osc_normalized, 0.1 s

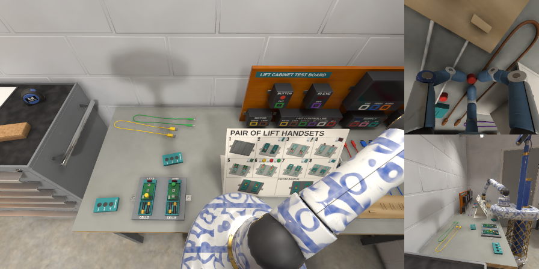R 325 -406 4, 3 16 -99, 2 99 16, 24, tips 0 -20 132, 17 10 132, -17 10 132. Base. Camera 12 151 794, 58 0 -82, 0 -100 0

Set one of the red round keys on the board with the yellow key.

[0.000, 0.000, 0.000, 0.000, 0.000, 0.000, 0.77, 0.000, 0.012, 0.000, -0.013, -0.006, 0.000, 0.012, -0.006, 0.000, 0.000, 0.000, 0.000]
